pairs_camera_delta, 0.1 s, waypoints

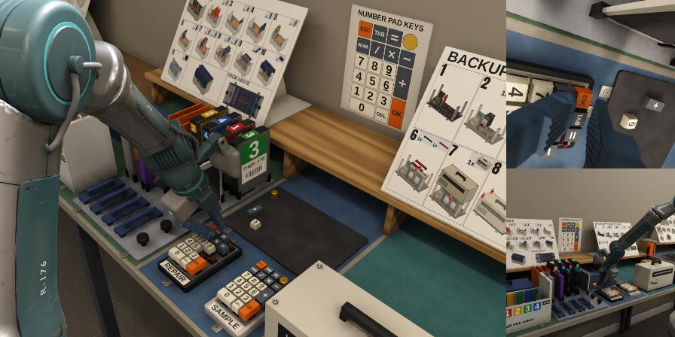R -75 113 980, 28 60 75, 65 -69 31, 16. Base. Camera 699, 0 -82 -57

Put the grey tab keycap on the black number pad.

position x=+2 y=+0 z=-1 rotation rx=-3.9 ry=-1.4 rz=+2.9 grip=+1 | base forward=+0 left=+0 turn_left=+0.0
